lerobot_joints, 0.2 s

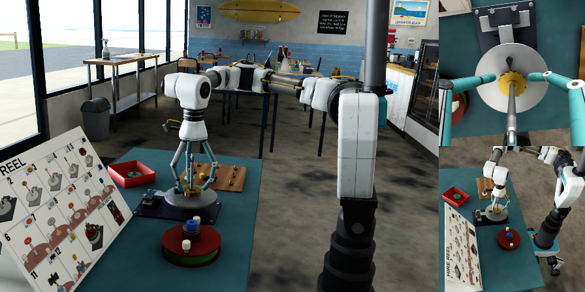R joints 102 20 -92 96 -85 89 14, 483 46 90, 0 0 -100, -47 -88 0, 66, tips 0 -39 200, 34 20 199, -34 20 199. Torso joints 266. Base. Camera 105 1030 540, 28 -92 -29, -95 -30 5
{"j1.pos": 101.7, "j2.pos": 20.4, "j3.pos": -92.4, "j4.pos": 96.3, "j5.pos": -85.3, "j6.pos": 88.8, "j7.pos": 13.6, "grip.pos": 38, "thumb_x.pos": 0.0, "thumb_y.pos": -39.4, "thumb_z.pos": 199.5, "index_x.pos": 34.1, "index_y.pos": 19.6, "index_z.pos": 199.3, "middle_x.pos": -33.9, "middle_y.pos": 19.9, "middle_z.pos": 199.3, "t1.pos": 266.0, "forward.pos": 0.0, "left.pos": 0.0, "turn_left.pos": 0.0}

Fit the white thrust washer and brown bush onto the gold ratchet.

{"j1.pos": 105.6, "j2.pos": 20.1, "j3.pos": -89.4, "j4.pos": 95.0, "j5.pos": -81.3, "j6.pos": 92.8, "j7.pos": 13.0, "grip.pos": 38, "thumb_x.pos": 0.0, "thumb_y.pos": -39.3, "thumb_z.pos": 199.6, "index_x.pos": 34.0, "index_y.pos": 19.8, "index_z.pos": 199.3, "middle_x.pos": -34.2, "middle_y.pos": 20.1, "middle_z.pos": 199.3, "t1.pos": 266.1, "forward.pos": 0.0, "left.pos": -0.1, "turn_left.pos": 0.0}
